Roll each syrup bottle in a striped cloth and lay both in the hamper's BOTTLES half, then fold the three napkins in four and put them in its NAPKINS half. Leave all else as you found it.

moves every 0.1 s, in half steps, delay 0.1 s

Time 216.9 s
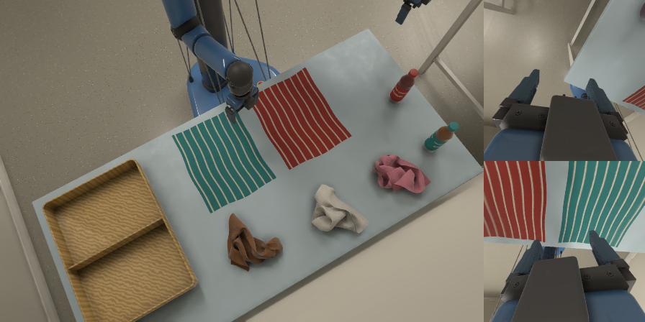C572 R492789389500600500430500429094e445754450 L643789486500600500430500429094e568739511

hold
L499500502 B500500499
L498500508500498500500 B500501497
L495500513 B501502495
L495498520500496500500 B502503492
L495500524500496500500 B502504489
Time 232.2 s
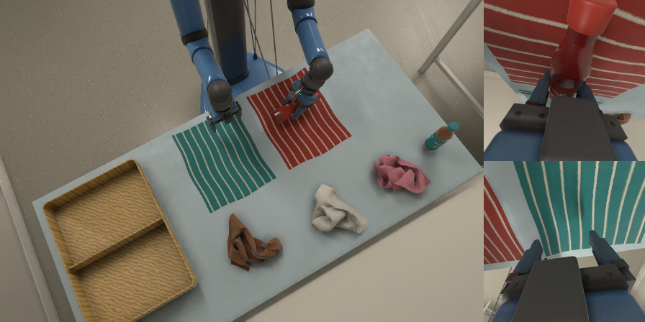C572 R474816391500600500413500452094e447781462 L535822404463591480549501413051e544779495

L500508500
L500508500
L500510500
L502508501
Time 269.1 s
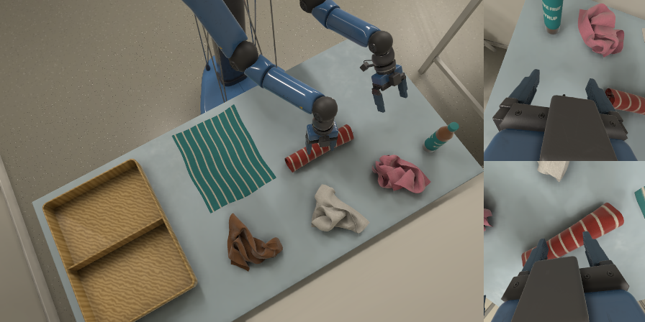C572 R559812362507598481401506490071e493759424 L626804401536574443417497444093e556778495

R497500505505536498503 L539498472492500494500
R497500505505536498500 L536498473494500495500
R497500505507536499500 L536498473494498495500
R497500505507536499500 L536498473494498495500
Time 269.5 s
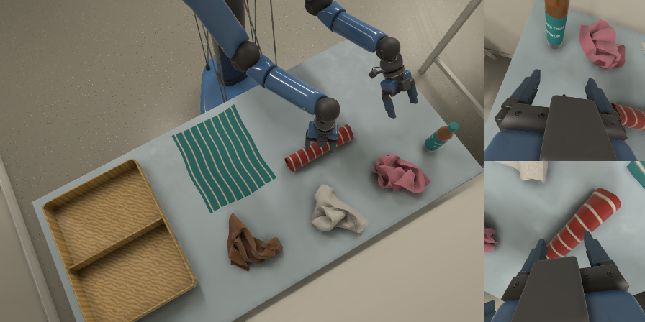C572 R558812363504599484402506518074e494757423 L634804395539569439417498444090e560776491

R499500506505536498503 L534498472494500495500
R499500506505534498500 L533498474495500493497
R499500506507534499500 L532498476494498495500
R497500505507534499500 L531496478494498495500
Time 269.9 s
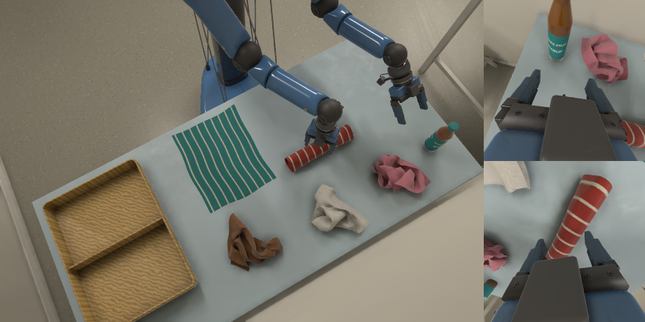C572 R558812364500599489412505547077e496755421 L643804388543564436418499443090e566773485

R497500505505534498503 L529498479494500495497
R497500505505532498500 L527498478494500495500
R500498504505530498500 L526498480494500495500
R500500504505528498500 L522498482496498496500
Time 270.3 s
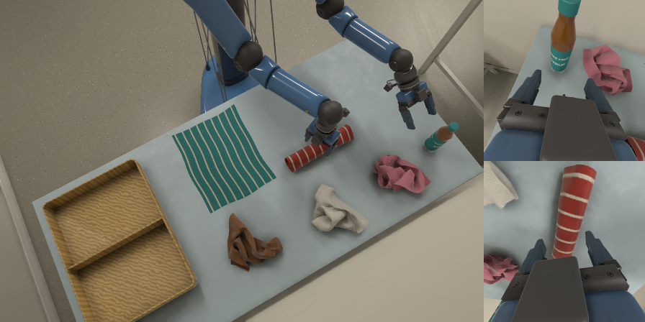C572 R558812365499600493425504566080e497754420 L649804384545560434418499443087e569771482

R500500504505528498503 L522498484496498496500
R498500504505526498500 L519498485496500496497
R498500504505524498500 L517498488495500497500
R499500502504520500500 L514496489495500497500
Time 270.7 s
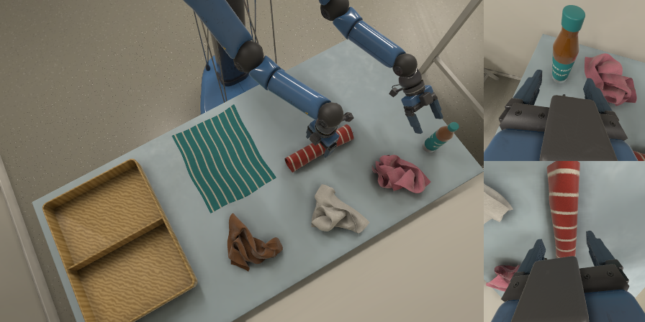C572 R558812366500600498442501582083e497753419 L654804380548555432418500442084e573768479

R501498503503516499500 L509498491
R501498503501510498500 L504500496499500497500
R499500502500504500500
hold
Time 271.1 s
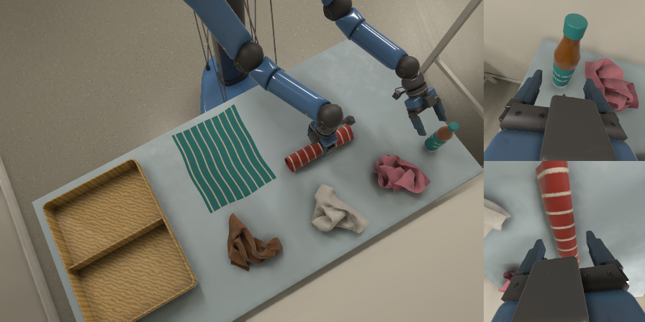C572 R558812367500600500451500587083e497753419 L656803378549553431418500442084e574767478

hold
R500508500 L505504494500500500497
R500520500500500500497 L510510485500500500495
R500532500 L516518477
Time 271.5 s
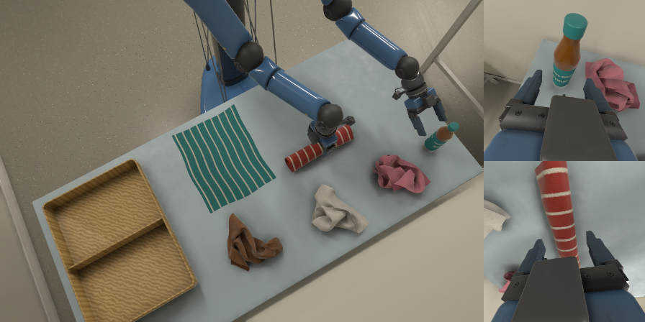C572 R558813367500600500451500587083e497753419 L657804378549553431418500442084e574767477

R500538500 L521522472
R500540500 L522522471
R499538502 L520522470500500500495
R497532501500500500496 L517518475
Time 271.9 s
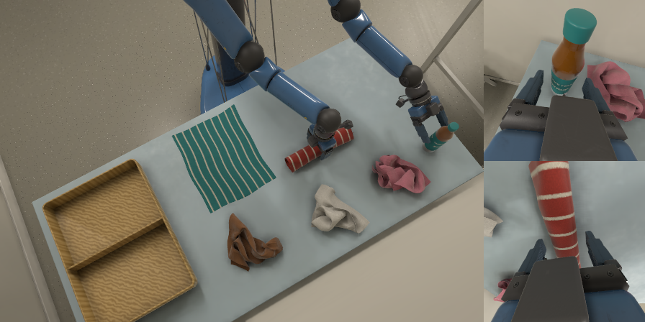C572 R558821367500600500451500587080e498752418 L661808372549553431418500442079e580760471

R497524501 L513512484
R500512500 L505506494
hold
hold
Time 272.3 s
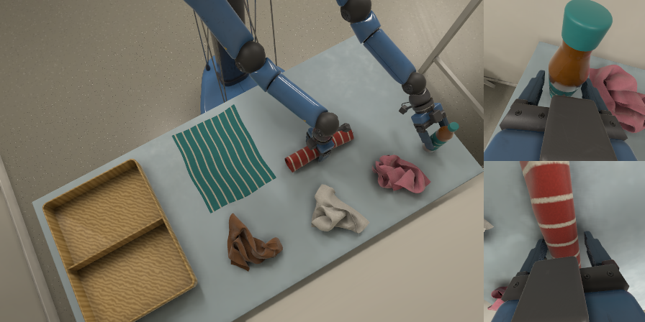C572 R558827367500600500451500587076e498751418 L664812368549553431418500442074e585753464

R499498502500500500460 L500498500500500500460
R500500500500500500460 L500500500500500500460
R500500500500500500460 L500500500500500500460
R500500500500500500490 L500500500500500500460
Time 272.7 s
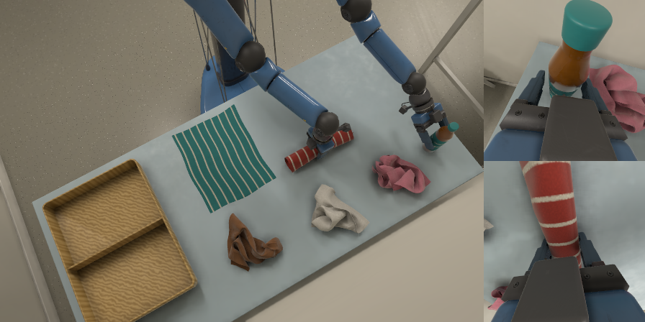C572 R558826367500600500451500587052e498751418 L664812368549553431418500442070e585753464

R500500500500500500490 L500498500500500500460
R500500500500500500490 L500500500500500500490
L500498500500500500490
L500498500500500500490
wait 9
L500496500
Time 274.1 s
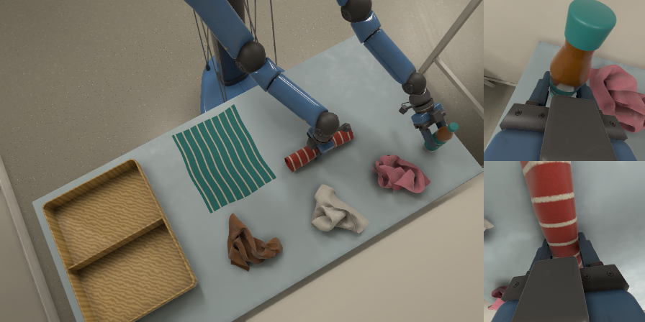C572 R558826367500600500451500587052e498751417 L664812368549553431418500442051e585752464

hold
L500496500500500500500
hold
R497498501
R497490501e497492501 L500486500e500490500
R500474500e500474500 L499470502e500474500
R500454500e500460500 L497452501e497464501
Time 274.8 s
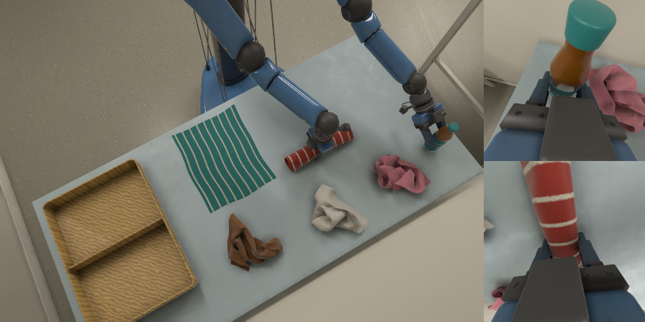C572 R558826367499600500451500587052e498751418 L664811367549553431418500442051e585752464

R499442502e497460501 L496442503e495464506
R498440504e496462503 L496442503e496466504
R499448502e497462501 L498450504e498464504
R499460502e500460500 L498460504e500460500
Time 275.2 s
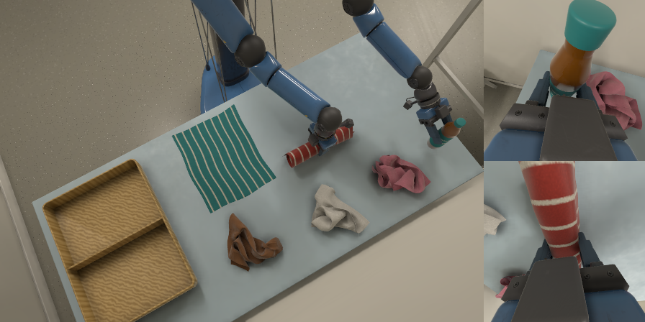C572 R558814367500600500451500587052e498740418 L664799367549553431418500442051e584742465

R500474500e501460498 L499474502e504458496
hold
hold
hold
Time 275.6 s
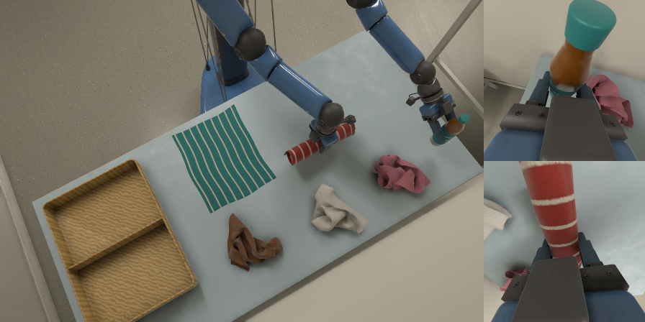C572 R558810367500600500451500587052e498734418 L664795368549553431418500442051e585736464

hold
hold
R489492499 L488496510501496507500
R480488499 L478498518502490514500
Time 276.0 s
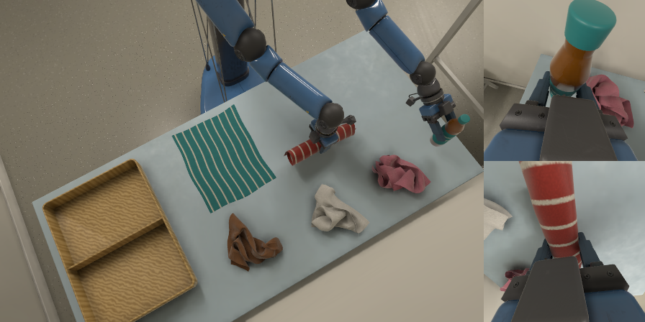C572 R558810367500600500451500587052e498735418 L664795367549553431418500442051e585736464

R470486498 L467498526503486517500
R462484496 L461498532504484520500
R455482495 L454498537504484522500
R452482494 L448500541505484525500
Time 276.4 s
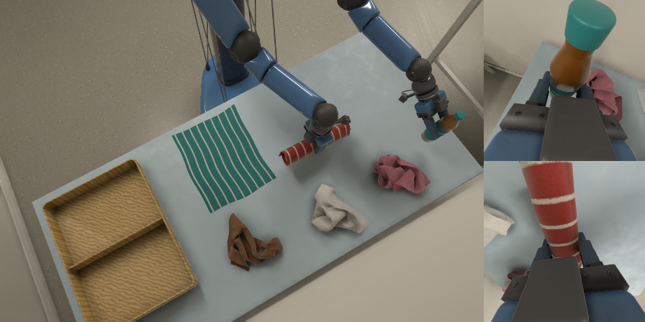C572 R552809366500600500451500587052e493740419 L658796372547562437425491435051e579744469

R450482493 L442502545506482528500
R445480493 L439502545506480528500
R443480494 L436500546506480528500
R442480491 L434502547507480530500
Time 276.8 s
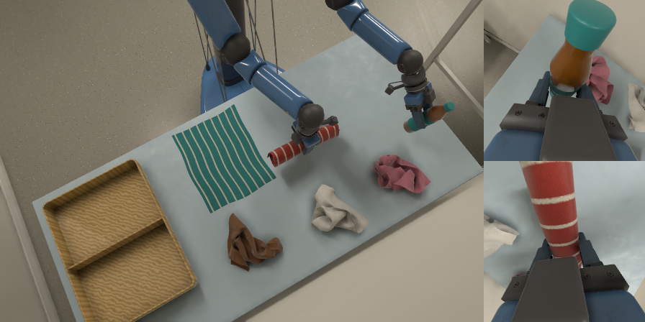C572 R540805363500600500451500587052e483747422 L644797383541575448440479423051e569752478

R444480492 L432502546507480530500
R445482493 L433502545505480530500
R447484494 L434502538505482530500
R452484494501500498500 L434502534506482528500
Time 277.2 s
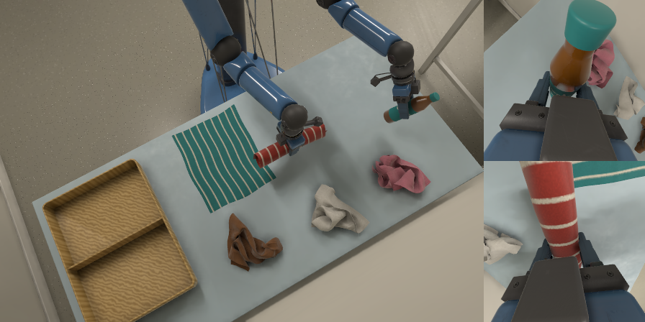C572 R527802361500600500451500587052e477751424 L630798393530585457458471414051e564756483

R454488494 L432502528506482528500
R454490494 L427504521506482528500
R454490494 L419508518506482528500
R454488493 L413508517506482528500
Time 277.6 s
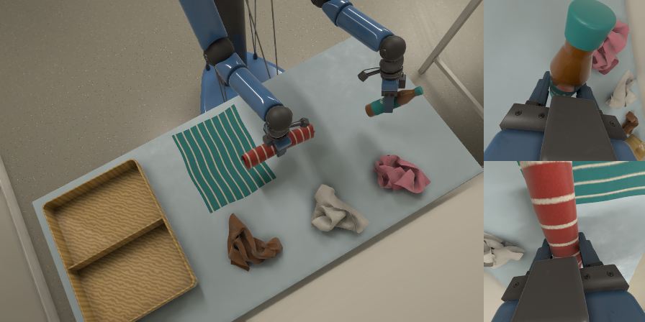C572 R518800360501600501451500587052e473753425 L617799398519591464475469408051e561758485

R454490494 L407510516506482528500
R452490494 L402510513505482530500
R451490495 L398512511507482530500
R453490496 L397512509507482530500
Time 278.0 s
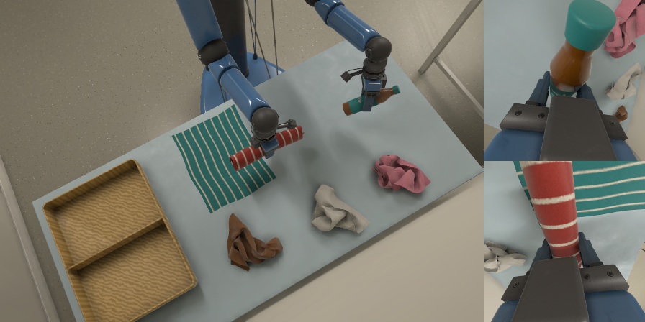C572 R508799358501600500451500587052e468755426 L597802401504595470495470405051e556760487

R454490494 L398512507505482530500
R454492494 L398512507505482530500
R454492494 L399512505505482530500
R455490495 L401512506505482530500
